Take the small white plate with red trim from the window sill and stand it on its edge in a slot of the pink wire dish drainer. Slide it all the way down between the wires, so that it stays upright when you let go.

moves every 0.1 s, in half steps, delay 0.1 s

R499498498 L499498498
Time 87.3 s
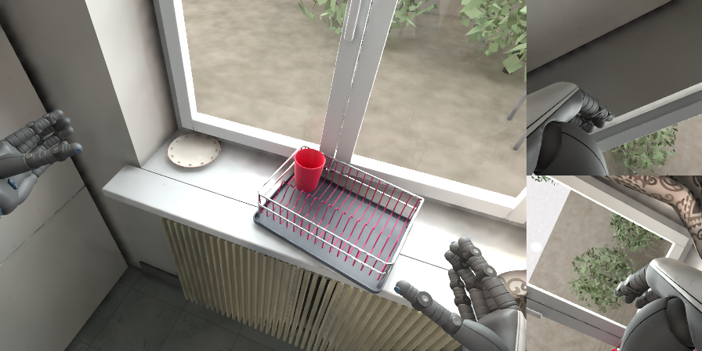C545 R578625322448485584584508554136t521485675i530648677m506649678r482650673l460647646e527699184 L397613391578482560559487420136t521515675i530352677m506351678r482350673l460353646e316686258

L501498497
L503500501
R500498496 L507506506499500503500
L510512513498502505500e507502517
L514516520497502508500e510504524
L519522525497502510500e512506530
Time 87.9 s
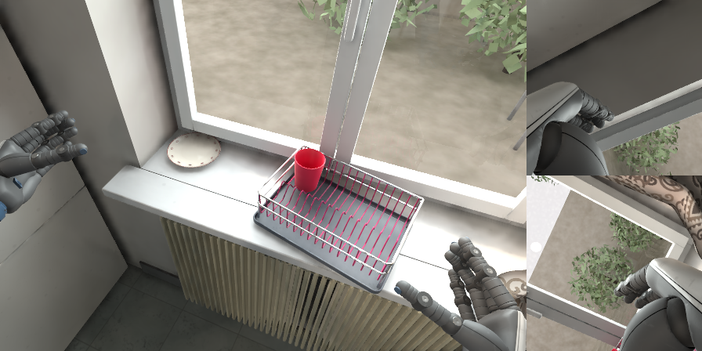C545 R578625321448485584584508554136t521485675i530648677m506649678r482650673l460647646e527699184 L399616394579486560558487420136t521515675i530352677m506351678r482350673l460353646e317687260

L523528532496504512500e514506535
L527534536495504515500e516506541
L533534541494506517500e518504546
L539542545496506521500e521504552
L543544548494508522500e523502558
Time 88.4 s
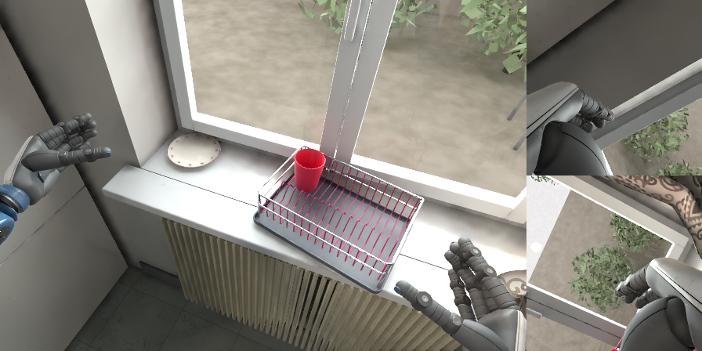C545 R578625321448485584584508554136t521485675i530648677m506649678r482650673l460647646e527699184 L408626405583499556556492418136t521515675i530352677m506351678r482350673l460353646e321688270

L548548550493508524500e524500561
L553548552493510526500e528498564
L556552553495510530500e529496568
L556554553495512532500e530494570
L557554552495514532500e531492572
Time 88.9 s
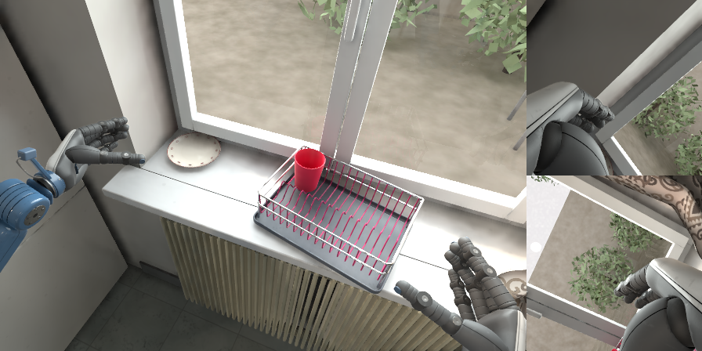C545 R578625322448485584584508554136t521485675i530648677m506649678r482650673l460647646e527699184 L421641418585521548549500413136t521515675i530352677m506351678r482350673l460353646e327687285

L559554552496516534500e531488574
L559554552497516536500e532484575
L557552551498518538500e534480575
L553550548498518538500e534478575
L548548545498520539500e533474573
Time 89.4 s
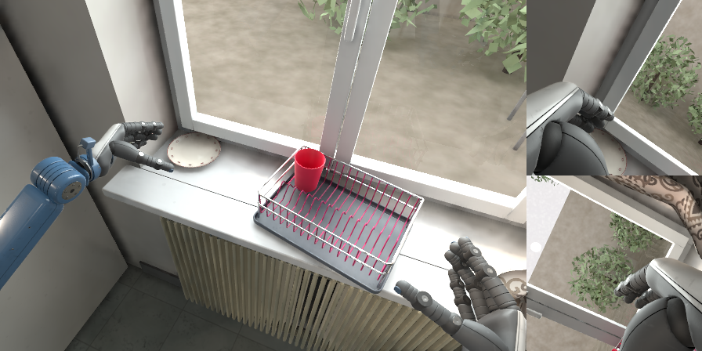C545 R578625322448485584584508554136t521485675i530648677m506649678r482650673l460647646e527699184 L436656431581547534533510406136t521515675i530352677m506351678r482350673l460353646e335683303

L544546545500520539500e533472571
L539540543502520538500e532468569
L531538541502520538500e531468567
L525534542501520536500e530464565
L520530539501520536500e529464562
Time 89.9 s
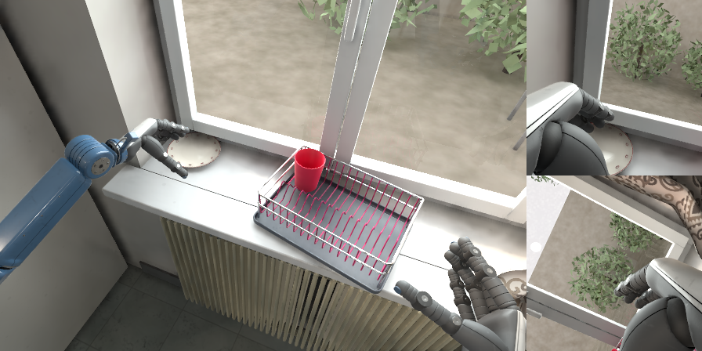C545 R578625322448485584584508554136t521485675i530648677m506649678r482650673l460647646e527699184 L445669442567572520510518402136t521515675i530352677m506351678r482350673l460353646e341675320

L513526538503520533500e527462556
L506522536503518533500e525462552
L501518534504518531500e522462549
L495514532503518529500e520464544
L490512530502516527500
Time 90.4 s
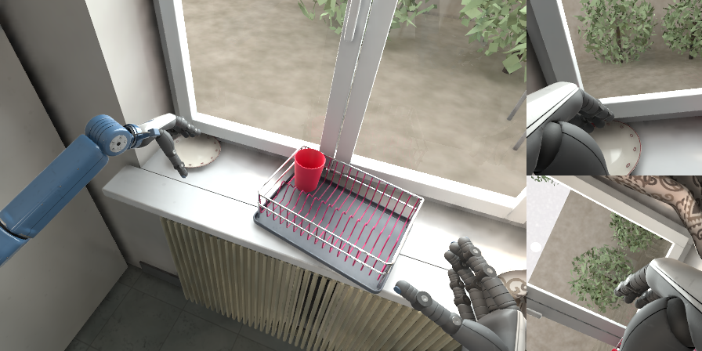C545 R578625322448485584584508554136t521485675i530648677m506649678r482650673l460647646e527699184 L446677452547588510487519403136t521515675i530352677m506351678r482350673l460353646e345665333

L488508529503514523500
L484504526502514521500
L484502524503512518500
L485500521503512518500
L485500517502510516500
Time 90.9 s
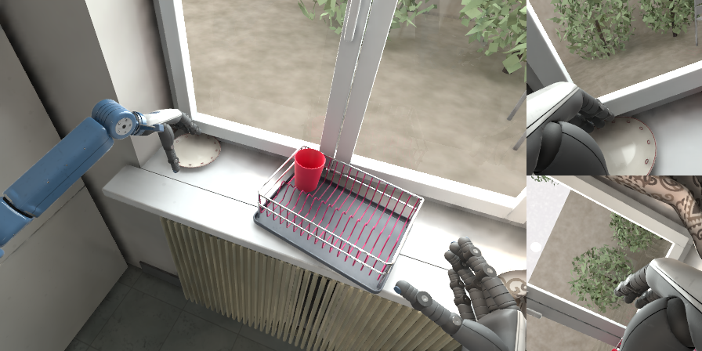C545 R578625322448485584584508554136t521485675i530648677m506649678r482650673l460647646e527699183 L442680459531595507472516405136t521515675i530352677m506351678r482350673l460353646e348656341

L486496514501508513500
L489496511501506508500
L490498508501504508500
L493496505
L496496501501502502500
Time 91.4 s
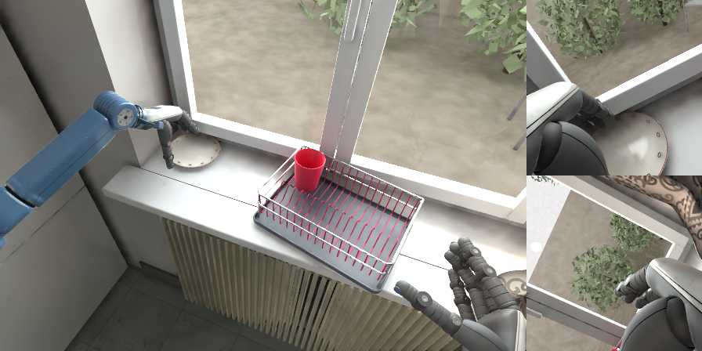C545 R578625322448485584584508554136t521485675i530648677m506649678r482650673l460647646e527699183 L439680462523597505465513407136t521515675i530351677m506351678r482350673l460353646e349652344

hold
L500496496
hold
hold
hold
hold
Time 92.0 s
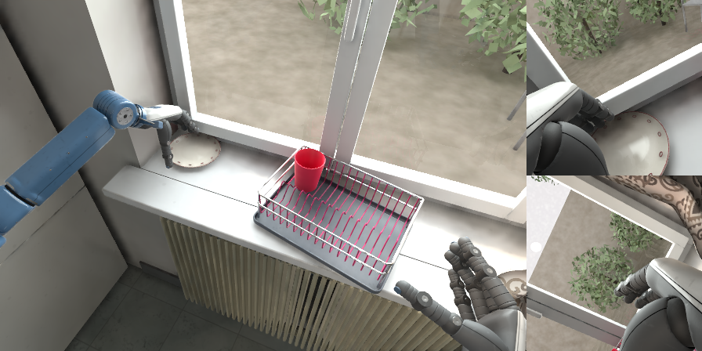C545 R578625322448485584584508554136t521485675i530648677m506649678r482650673l460647646e527699183 L439680462523597505465513407136t521515675i530352677m506351678r482350673l460353646e349652344

hold
L500494496
hold
L500494496
L500496496
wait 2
L500498496t500497501i500503501m500504500r500504500l500503501
L501502493t500493501i500507501m500507500r500507500l500505503
L501504493t500490501i500510501m500510500r500510500l500507504
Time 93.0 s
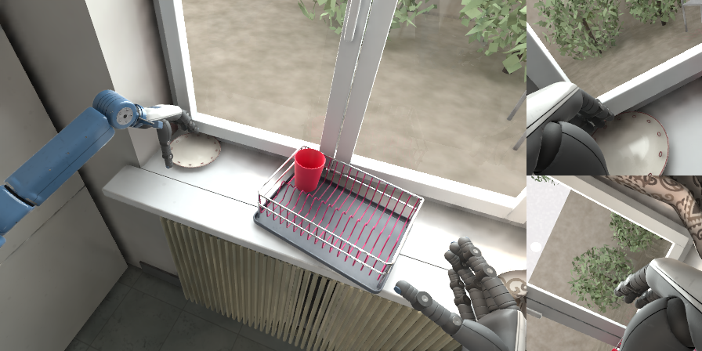C545 R578625322448485584584508554136t521485675i530648677m506649678r482650673l460647646e527699183 L439680461523597505465513407136t521514676i530353678m506353678r482353673l460355647e348653344

L501504493t500490500i500510500m500510500r500510500
L501504493t500490500i500509500m500510500r500510500l501506503
L503504492t500490500i500509500m500510500r500510500l501506503
L503504492t500490500i500510500m500511500r500510500l500508503
L501504493t500490500i500510500m500511500r500510500l500508503
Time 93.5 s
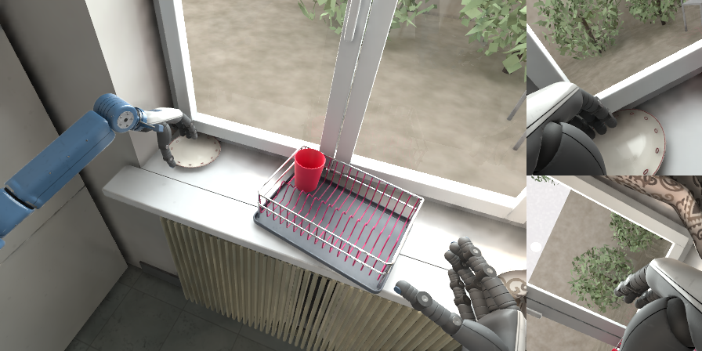C545 R578625322447485584584508554136t521485675i530648677m506649678r482650673l460647646e527699183 L439682460523597505465513407104t522496677i530371678m506370678r482370673l461365652e348654343

L501506493t500489500i500510500m500511500r500511500l500507502
L501506493t500489500i500510500m500510500r500511500l500508501
L501506493t500490500i500511500m500510500r500511500l500509501
L501504491t500490500i500511500m500510500r500510500l500509500
L501504491t500491500i500511500m500511500r500510500l500509500
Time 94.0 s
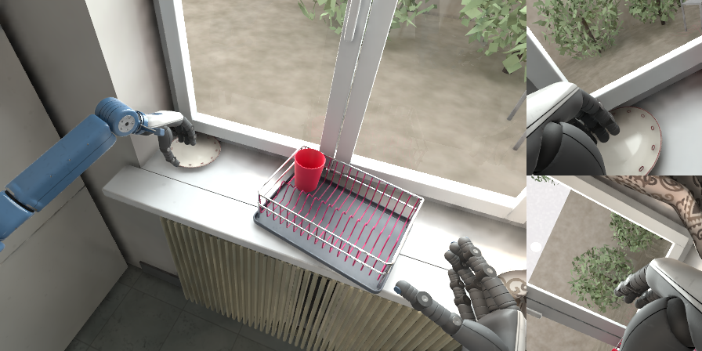C545 R578625322448485584584508554136t521485675i530648677m506649678r482650673l460647646e527699183 L439685459523597505465513407070t522480677i530388678m506388678r482388673l461380655e348655342

L501504493t500491500i500505500m500505500r500505500l500510500
L501504493t500498500i500505500m500505500r500505500l500505500
L501506493t500498500l500505500
L501506493t500501500i500502500m500501500l500505500
L501506493t500492499i500504499m500502500l500504500
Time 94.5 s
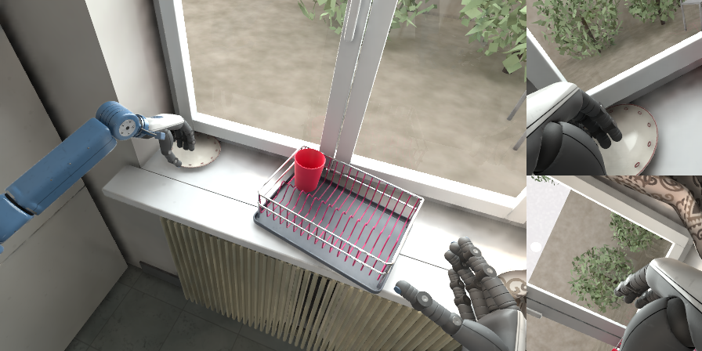C545 R578625322448485584584508554136t521485675i530648677m506649678r482650673l460647646e527699183 L440687458523597505465513407052t522472677i530398678m506398678r482397673l461392655e347656341

L501506493t500499500i500500499m500501500l500501500
L501508491t500499500i500501500
L503510490i500498500
L503512492
L502516495i500499500
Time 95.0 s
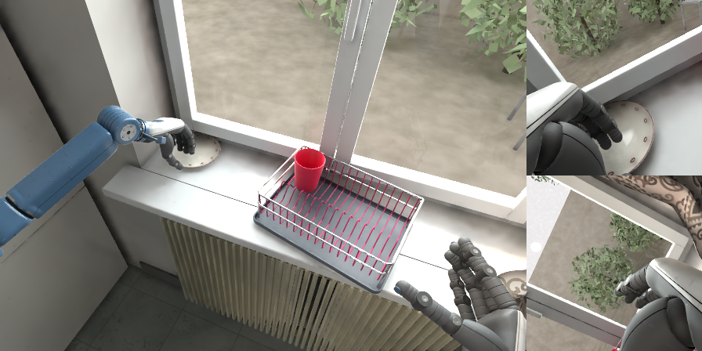C545 R578625322447485584584508554136t521485675i530648677m506649678r482650673l460647646e527699183 L440690457523597505465513407049t522469676i530399678m506399678r482397673l461394655e347657340

L500518496
L500522496
L500522496
L500516496
L499508496
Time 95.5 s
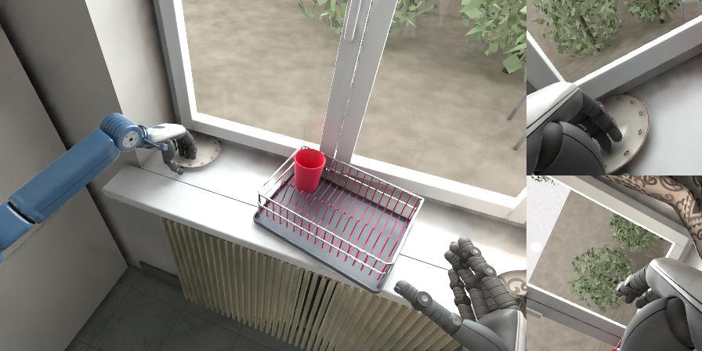C545 R578625321448485584584508554136t521485675i530648677m506649678r482650673l460647646e527699183 L440695456523597506465514407049t522469676i530398678m506399677r482397673l461394655e347659339

hold
hold
L496500484m499499501
L489494468
L477494442l500501500
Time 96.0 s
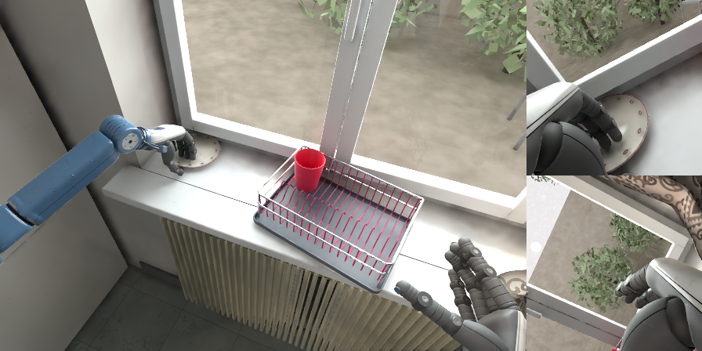C545 R578625322447485584584508554136t521485675i530648677m506649678r482650673l460647646e527699184 L439694454523597506465514407050t522469676i530398678m505397678r482397673l461394655e345660337

L470494424
L465496413e431502461
L465496411
R501498497 L466498410r500501500
L466498410
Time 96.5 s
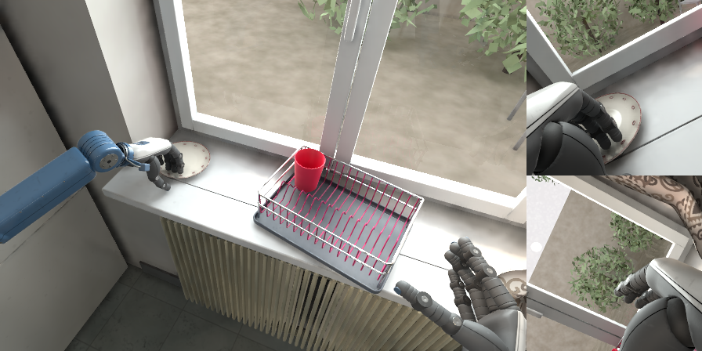C545 R578625321447485584584508554136t521485675i530648677m506649678r482650673l460647646e527699183 L431694434523597507465515407050t522469676i530398678m505397678r482397673l461395655e326660326

L466500410
L465500413498502501500m501501499
L468502420506502498500
L473506427512502493500m500501500
L477510436518502491500
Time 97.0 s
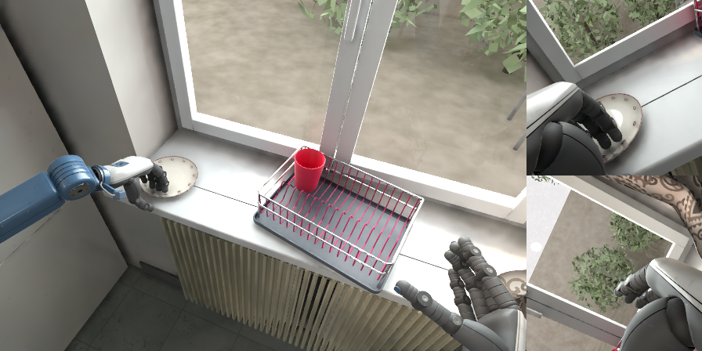C545 R578625322447485584584508554136t521485675i530648677m506649678r482650673l460647646e527699184 L423694414525596512465521409050t522469676i530398678m506397678r482398673l461395655e310660311

L481512441520502490500
L482512445522502491500
L483514446522502491500m500502500
L481514447523502489500
L482512449523502489500
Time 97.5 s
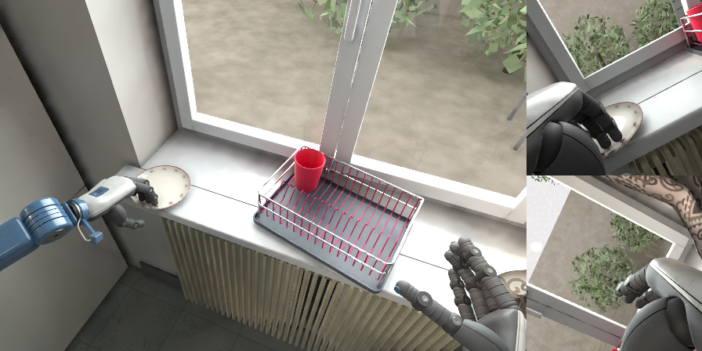C545 R578625322447485584584508554136t521485675i530648677m506649678r482650673l460647646e527699184 L418696402534589532467543416050t522469676i530398678m505397678r482398673l461395655e303669286

L482512454523502489500
L483510464524504490500m500503499
L486508491529506493500
L489504515534506493500
L492500529534506493500
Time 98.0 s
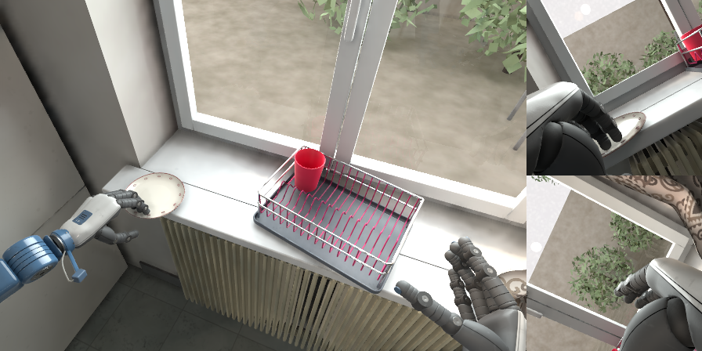C545 R578625321447485584584508554136t521485675i530648677m506649678r482650673l460647646e527699184 L414698399542575551468564430048t522469676i530398678m506400677r482398673l461395655e305677265

L492500529532508494500m500499500
L494498522526506494500
L494498513518504497500
hold
L500498500
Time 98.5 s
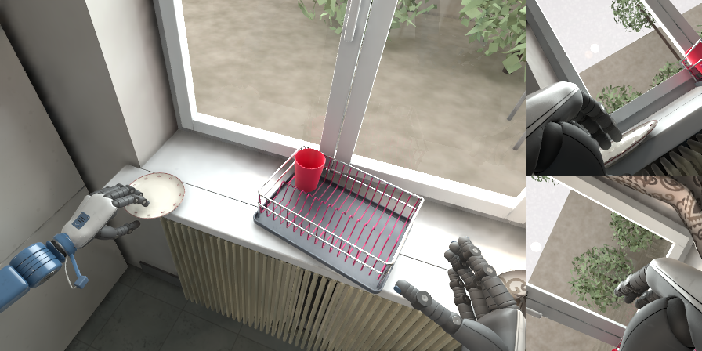C545 R578625322447485584584508554136t521485675i530648677m506649678r482650673l460647646e527699184 L413697404546563562468577446049t522469676i530398678m505399677r482398673l461395655e308680263

hold
hold
hold
L500496500507500497500t500497500i500503500m500503500r500504500l500504500
L500498504515500494500t500495500i500504500m500504500r500505500l500505500
L499502507519500493500i500504500m500504500r500505500l500505500
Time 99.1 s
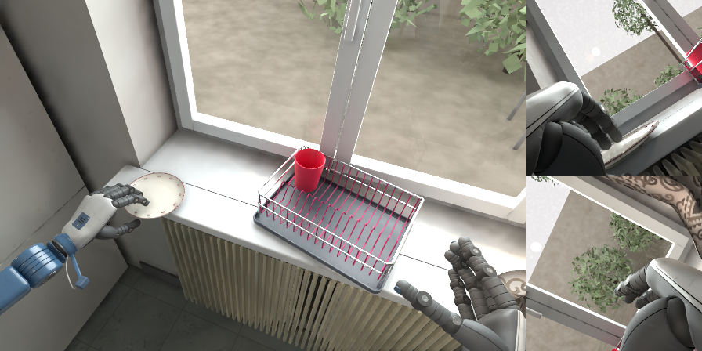C545 R578625322448485584584508554136t521485675i530648677m506649678r482650673l460647646e527699184 L413697405547559565469580449044t522466676i530401678m506401677r482401673l461399655e311682261

L499502509520500492500t500496500i500504500m500504500r500505500l500505500
L499502507519498493500t500496500i500504500m500504500r500505500l500505500
L500500504515498494500i500504500m500504500r500505500l500505500
L501498502509500496500t500496500i500504500m500504500r500505500l500505500
L500496500504500499500t499496500i500504500m500504500r500505500l501506500
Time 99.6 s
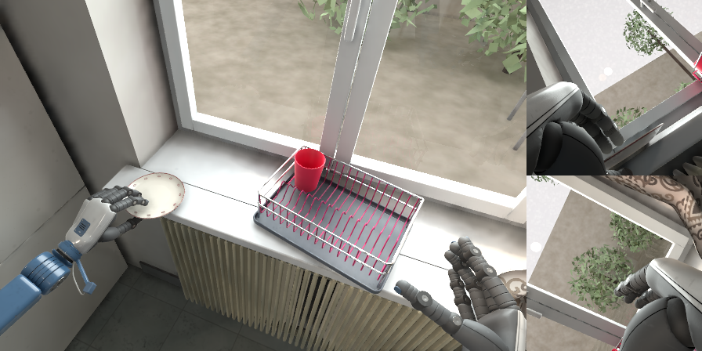C545 R578625322448485584584508554136t521485675i530648677m506649678r482650673l460647646e527699184 L413697408550547573474588461032t522461677i530407678m506408677r482409673l460406655e320689257

L499498498t499496500i500504500m500504500r500505500l501506500
Lt500496500i500504500m500504500r500505500l500505500
Lt500496500i500504500m500504500r500505500l500505500
Lt500496500i500504500m500504500r500505500l500505500
Lt500496500i500504500m500504500r500505500l500505500
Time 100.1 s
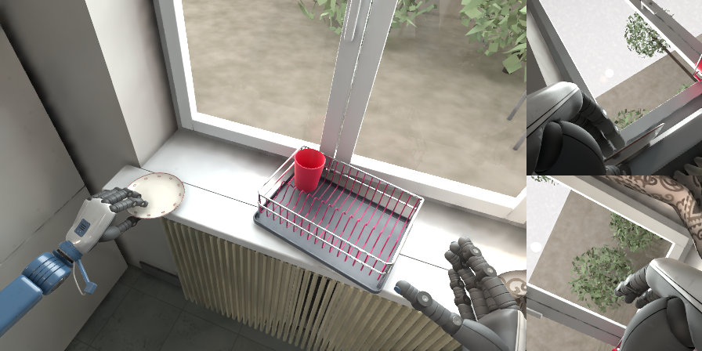C545 R578625322448485584584508554136t521485675i530648677m506649678r482650673l460647646e527699184 L413698408550547573474588461019t521454677i530414678m506414678r482417673l461416655e320689257

Lt500496500i500505500m500504500r500505500l500505500
Lt500495500i500505500m500504500r500505500l500505500
Lt500495500i500505500m500504500r500505500l500505500
Lt500498500i500505500m500504500r500504500l500503500
Lt500501500i500505500m500504500r500501500
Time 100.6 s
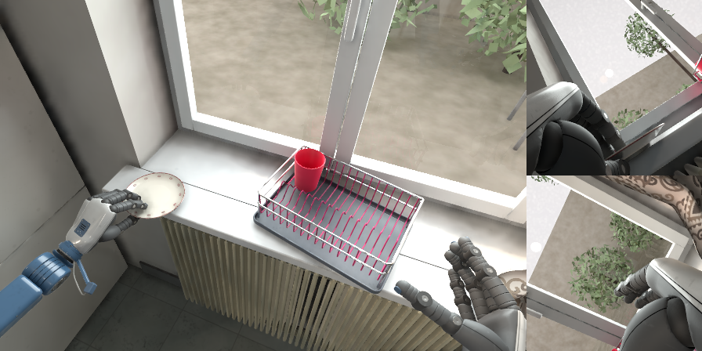C545 R578625322448485584584508554136t521485675i530648677m506649678r482650673l460647646e527699184 L413698408550547573474588461007t522449677i530421678m506421678r482424673l461423655e320689257

Li500505500m500504500
Li500504500m500505500
Lt501485496i500506498m500502499r500503499
L499486498t502472491i499512495m500504497r500504498l500503500
L499468498t504464485i499517492m501506496r501505498
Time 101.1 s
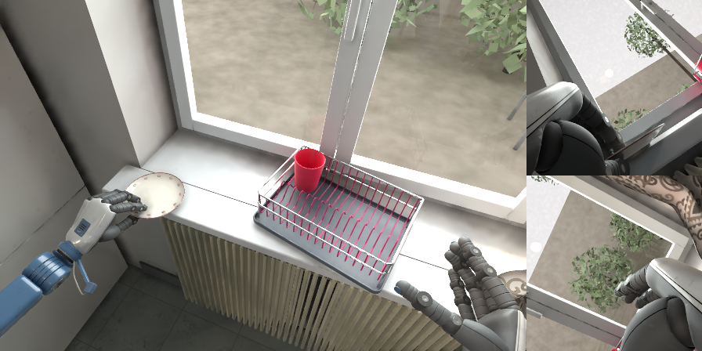C545 R578625322448485584584508554136t521485675i530648677m506649678r482650673l460647646e527699184 L413697408550547573474588461000t522447676i530426678m506426677r482425673l460424655e319689257

L500440500499500503500t503467486r501506497
L501420497t503468487i498521491m501507497l501502499
L503402497499500503500i497522490l501503499
L506398493t501469487l501502499
L519398493499500503500i497524489
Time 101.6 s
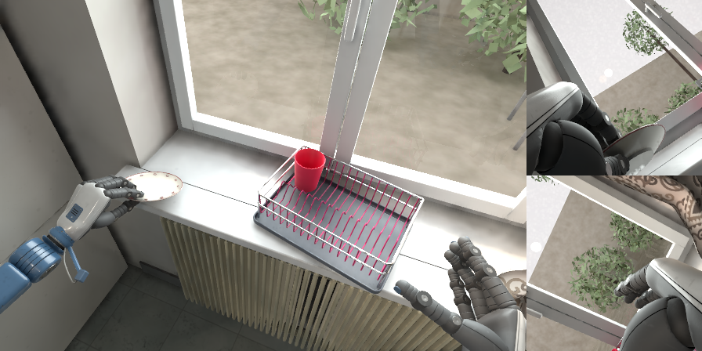C545 R578625322447485584584508554136t521485675i530648677m506649678r482650673l460647646e527699184 L413678408549549572472587459000t524444676i531423679m506427676r482427672l461427655e312683262

L541406484497502503500
L567418478495502504500
L587434470492502507500
L598446465492502507500e538514562
L604448463492502507500e548516567
